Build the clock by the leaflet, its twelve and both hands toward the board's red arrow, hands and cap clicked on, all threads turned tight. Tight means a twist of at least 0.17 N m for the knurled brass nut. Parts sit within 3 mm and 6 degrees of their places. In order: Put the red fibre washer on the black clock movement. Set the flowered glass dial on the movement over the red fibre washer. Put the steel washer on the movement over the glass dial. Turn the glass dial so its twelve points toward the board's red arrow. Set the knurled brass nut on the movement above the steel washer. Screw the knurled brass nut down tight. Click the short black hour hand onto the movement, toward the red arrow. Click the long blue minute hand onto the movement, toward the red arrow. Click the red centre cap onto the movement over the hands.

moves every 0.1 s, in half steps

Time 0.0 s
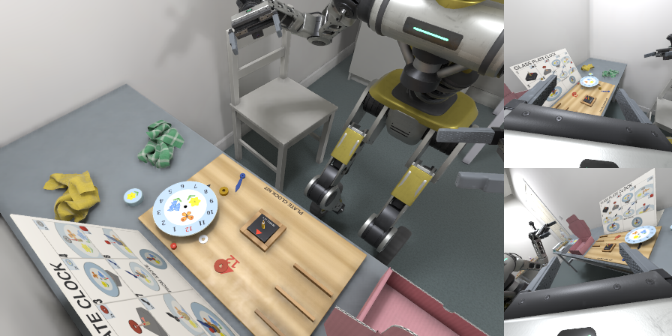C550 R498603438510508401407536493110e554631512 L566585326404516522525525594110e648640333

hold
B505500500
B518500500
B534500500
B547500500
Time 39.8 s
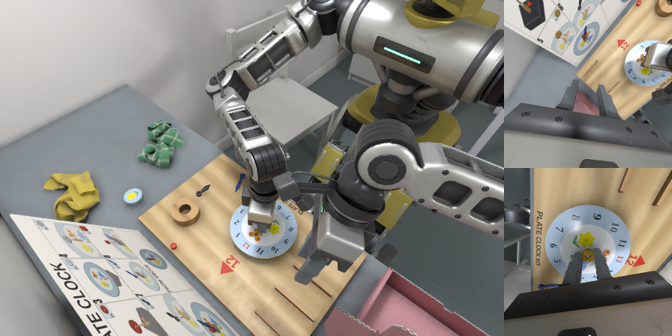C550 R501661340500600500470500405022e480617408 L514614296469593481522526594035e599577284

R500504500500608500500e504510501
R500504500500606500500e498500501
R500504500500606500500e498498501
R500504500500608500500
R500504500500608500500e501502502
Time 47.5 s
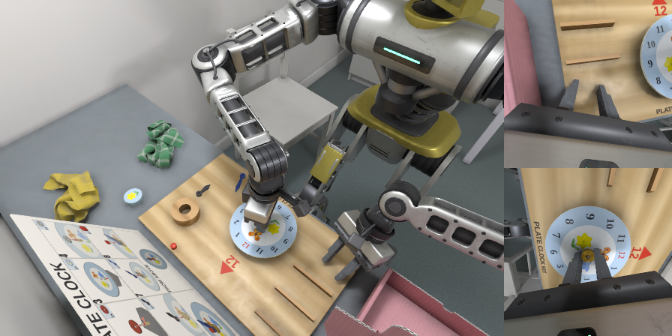C550 R501661340500600500453500412022e474601407 L538667316458588478454500589035e620608288

R500500500500608500500
R500500500500608500500
R500500500500608500500
R500500500500606500500
R500500500500606500500
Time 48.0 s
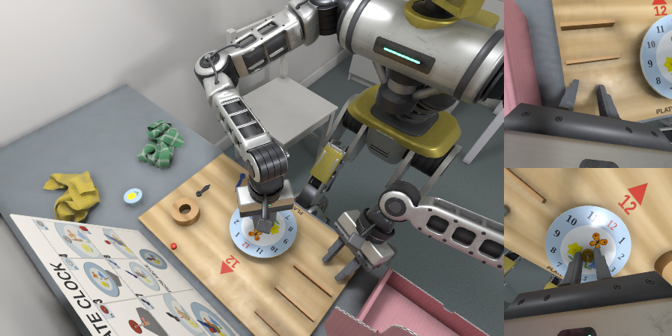C550 R501661340500600500400500490022e475605407 L538667316458588478454500589035e620608288

R500500500500608500500
R500500500500608500500
R500500500500608500500
R500500500500606500500
R500500500500606500500
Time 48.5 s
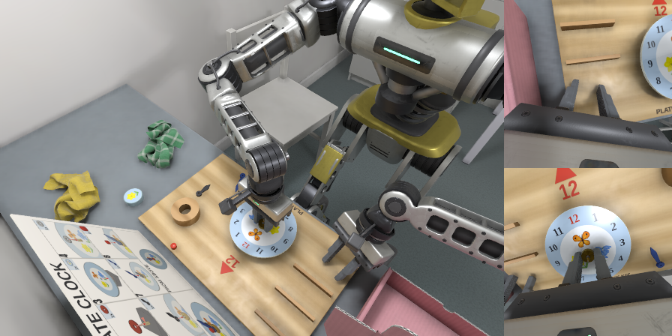C550 R501661340500600500437500578022e476610408 L538667316458588478454500589035e620608288

R500500500500608500500
R501500498500608500500
R501500498500608500500
R500500500500608500500e516530503
R500500500500604500500
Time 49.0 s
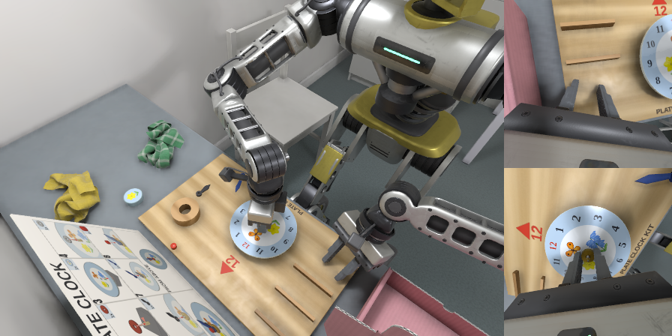C550 R501661340500600500520500598022e479616408 L538667316458588478454500589035e620608288

R500500500500594500500
R500500500500578500500
R500500500500546500500
hold
hold
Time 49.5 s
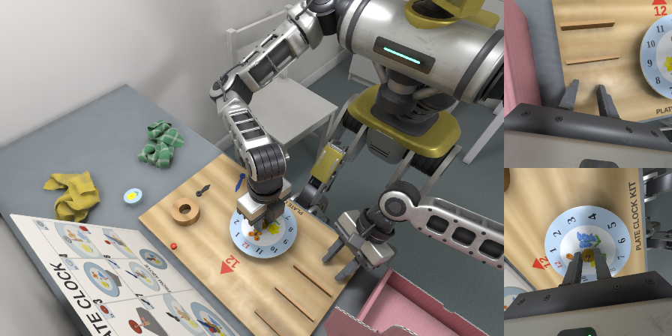C550 R501661340500600500576500565022e482620408 L538667316458588478454500589035e620608288

hold
R500500500500500500511
hold
hold
hold
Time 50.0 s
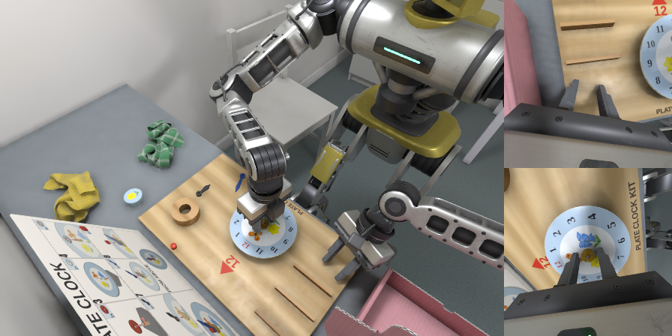C550 R501661340500600500576500565033e482620408 L538667316458588478454500589035e620608288

R500500500500484500500
R500500500500454500500
R500500500500426500500
R500502500500406500500
R501502498500396500500
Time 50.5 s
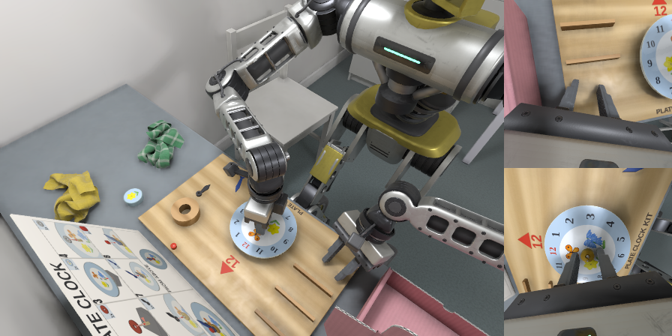C550 R502661340500600500537500593033e480617408 L538667316458588478454500589035e620608288

R500500500500392500500
R498500499500392500500
R498500499500394500500
R500500500500394500500
R500500500500392500500
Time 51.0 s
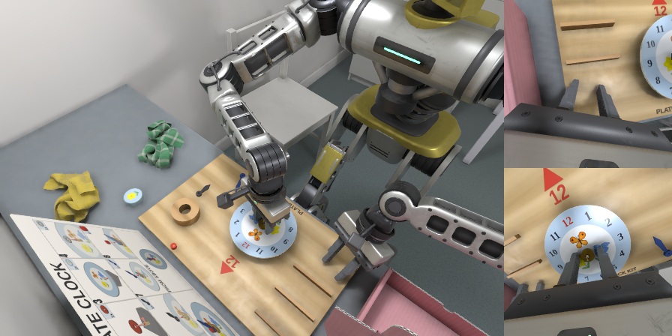C550 R502661340500600500435500576033e477611408 L538667316458588478454500589035e620608288

R500500500500392500500
R498500499500394500500
R501500498500392500500
R500502500500392500500
R500500500500392500500
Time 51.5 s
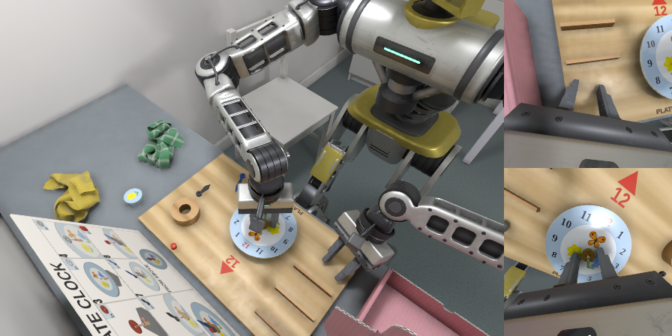C550 R502661340500600500401500488033e475606407 L538667316458588478454500589035e620608288

R500500500500394500500
R499500498500394500500
R498500499501392498500
R500500500501392498500
R500500500500394500500
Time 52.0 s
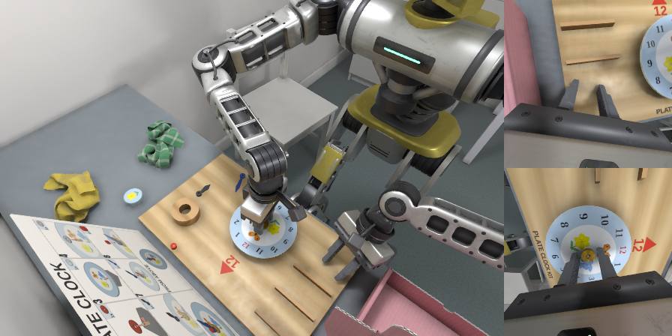C550 R501661340500600500447500416033e474601407 L538667316458588478454500589035e620608288

R500502500500392500500
R498500499500392500500
R500500500500394500500
R500500500500394500500
R500502500500392500500
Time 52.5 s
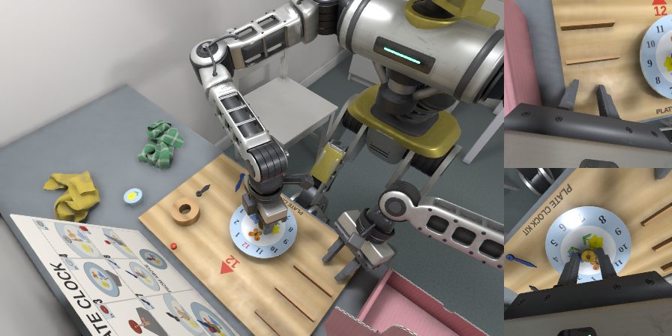C550 R502661340500600500549500413033e473598406 L538667316458588478454500589035e620608288

R500500500500392500500
R500500500500392500500
R501500498500392500500
R498502499500400500500
R498500499500412500500
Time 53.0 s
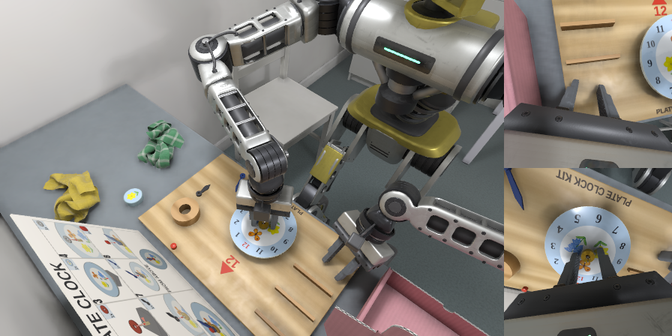C550 R501661340500600500599500489033e472595406 L538667316458588478454500589035e620608288

R498500499500438500500
R501500498500470500500
hold
hold
R500502500502502501484
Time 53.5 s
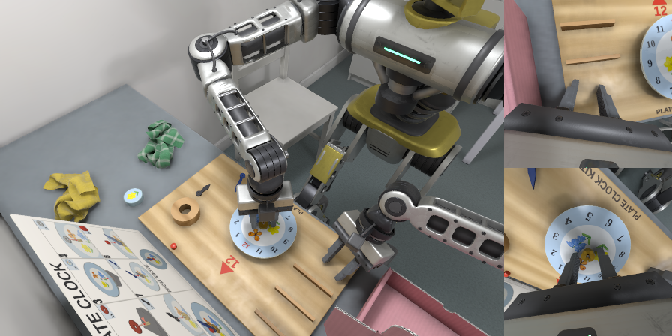C550 R501661340500600500599500510032e472594405 L538667316458588478454500589035e620608288

hold
R500500500500500500500
hold
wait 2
R500500500500530500500
R500502500500564500500
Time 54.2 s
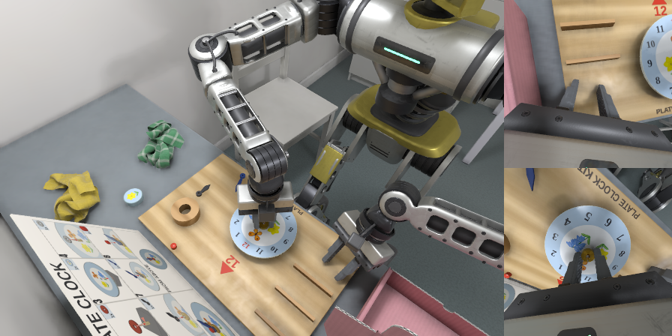C550 R502661340500600500600500502023e473594405 L538667316458588478454500589035e620608288

R500500500500588500500
R500500500500600500500
R500500500500606500500
R500502500500608500500
R500502500500608500500
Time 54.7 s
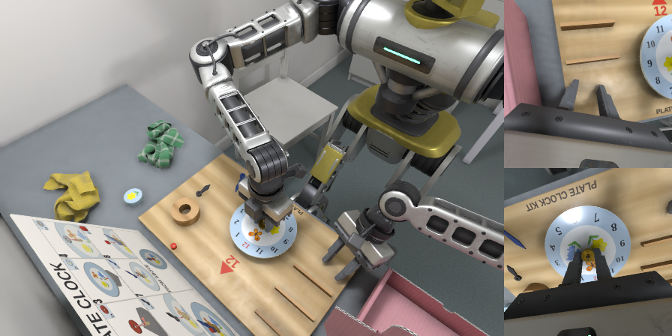C550 R502661340500600500571500430023e473597406 L538667316458588478454500589035e620608288

R500502500500606500500
R500502500500606500500
R500502500500608500500
R500502500500608500500
R500500500500608500500
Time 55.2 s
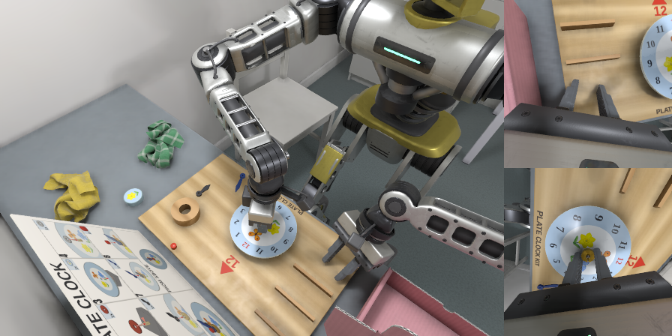C550 R501661340500600500481500402023e473600406 L538667316458588478454500589035e620608288

R500500500500608500500
R500500500500608500500
R500500500500608500500
R500502500500606500500
R500502500500606500500
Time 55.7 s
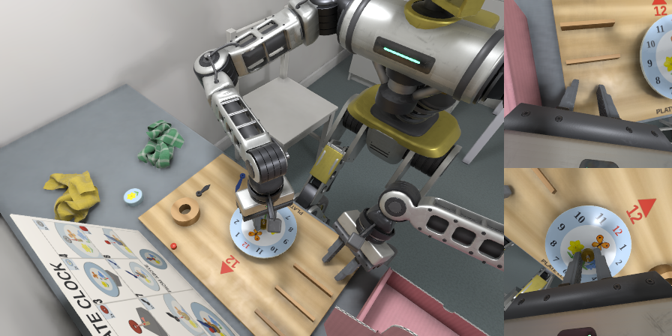C550 R501661340500600500408500462023e474604407 L538667316458588478454500589035e620608288

R500502500500608500500
R500500500500608500500
R500500500500608500500
R500500500500608500500
R500500500500608500500
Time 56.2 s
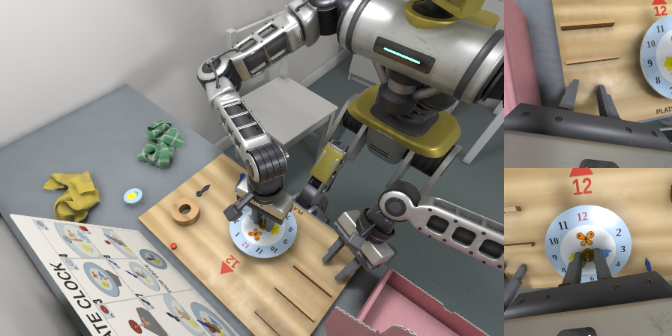C550 R501661340500600500423500564023e476609408 L538667316458588478454500589035e620608288

R500500500500606500500
R500502500500606500500
R500502500500608500500
R500502500500608500500
R500502500500608500500
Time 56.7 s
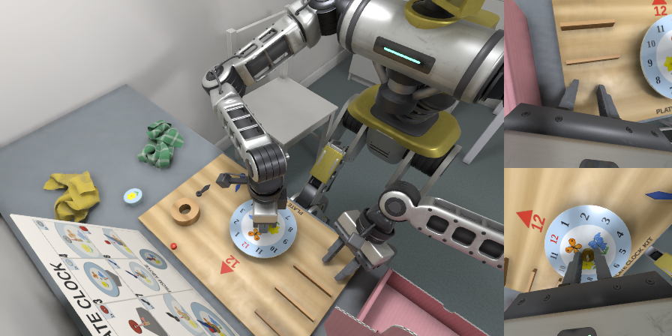C550 R501661340500600500510500599023e478614408 L538667316458588478454500589035e620608288

R500502500500606500500
R500502500500594500500
R500500500500576500500
R500500500500546500500
hold
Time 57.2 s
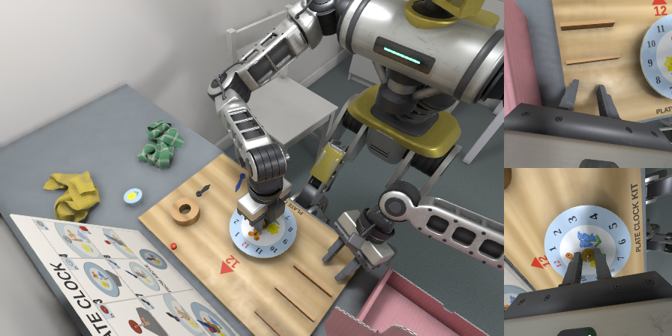C550 R501661340500600500574500567023e481619408 L538667316458588478454500589035e620608288

hold
hold
R500500500500500500510
hold
hold
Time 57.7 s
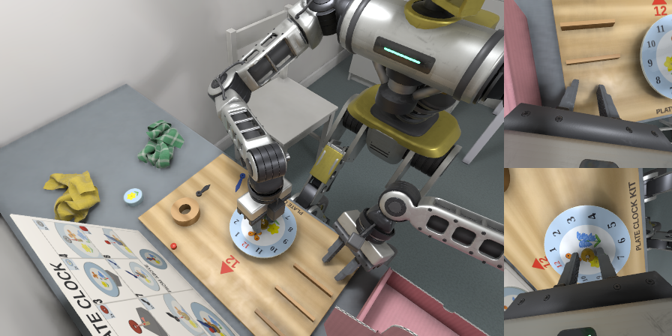C550 R501661340500600500576500565033e481619408 L538667316458588478454500589035e620608288

hold
R500500500500484500500
R500500500500456500500
R500500500500430500500
R501500498500412500500
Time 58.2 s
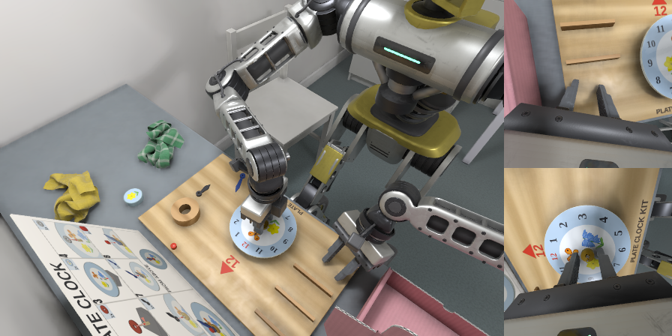C550 R502661340500600500554500584033e480617408 L538667316458588478454500589035e620608288

R500502500500402500500
R498500499500400500500
R498500499500398500500
R500500500500398500500
R500500500500398500500
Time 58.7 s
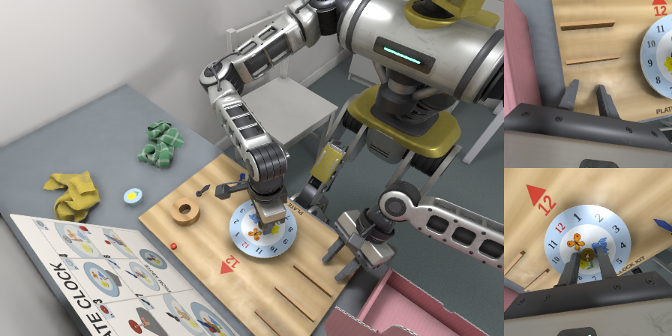C550 R502661340500600500458500591033e477611408 L538667316458588478454500589035e620608288

R500500500500398500500
R498500499500400500500
R500502500500400500500
R500500500500398500500
R501500498500398500500
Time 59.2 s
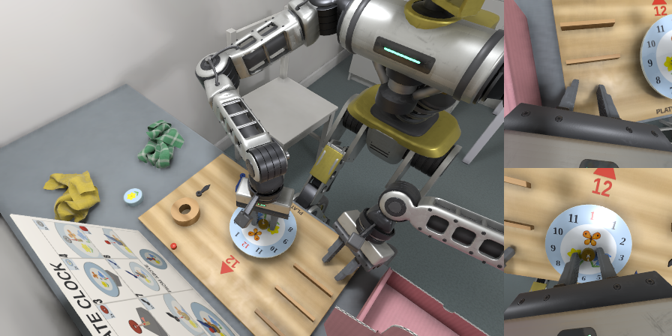C550 R502661340500600500404500529033e475606408 L538667316458588478454500589035e620608288

R498500499500398500500
R500502500500398500500
R498500499500406500500
R500500500500418500500
R500500500500442500500
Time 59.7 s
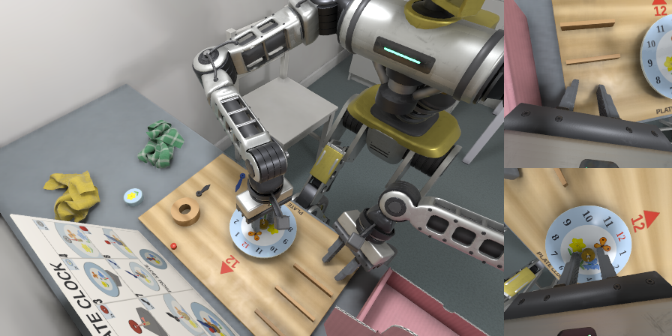C550 R501661340500600500416500446033e474602407 L538667316458588478454500589035e620608288

R500500500500472500500
hold
hold
R500502500500500500484
hold
